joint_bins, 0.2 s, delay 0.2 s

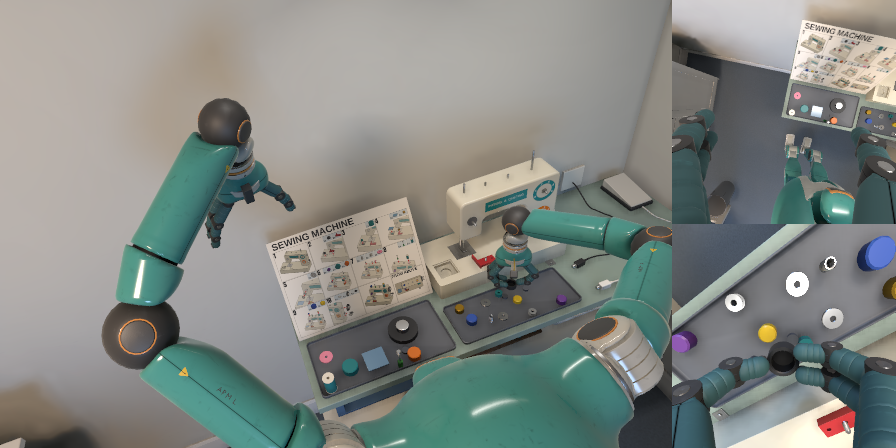R joints 59 72 -58 94 82 -79 -25, 468 -367 69, 0 0 -100, 51 86 0, 21, tips 0 -21 130, 12 16 131, -12 17 131. L joints 150 70 -91 83 -62 110 -36, 423 230 602, 27 6 -96, 14 -99 -3, 126, tips 0 75 145, 12 -74 147, -12 -74 147. Torso joints 473. Base. Camera -270 200 1136, 75 -13 -65, -31 -94 -17

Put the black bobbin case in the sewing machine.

143 101 128 109 123 116 175 13 128 128 128 128 128 128 128 128 128 128 128 128 128 128 128 128 255 128 128 128 128 128 128 128 128 128 128 128 128 128
